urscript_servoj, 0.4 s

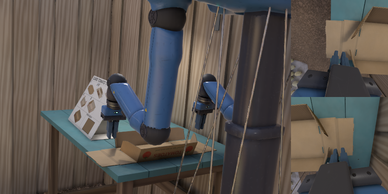R joints 4 1 116 2 -109 -13, 452 -238 108, 13 2 -99, 17 -99 0, 11. L joints 3 -3 120 1 -110 -6, 429 229 110, 14 -1 -99, -7 -100 0, 11. Torso joints 717. Base. Camera -868 797 527, 86 -48 -17, -47 -88 7
servoj([0.0769, 0.0172, 2.0233, 0.0302, -1.9104, -0.2313]) # right
rq_move(225) # right
servoj([0.0454, -0.0457, 2.0964, 0.0128, -1.9152, -0.1129]) # left
rq_move(224) # left
set_torso([0.717])
set_base([0.000, 0.000, 0.0000])

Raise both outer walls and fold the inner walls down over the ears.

servoj([0.2441, 0.1283, 1.7616, 0.0331, -1.8502, -0.2834]) # right
rq_move(255) # right
servoj([0.2373, 0.0462, 1.8675, 0.0238, -1.8676, -0.1883]) # left
rq_move(255) # left
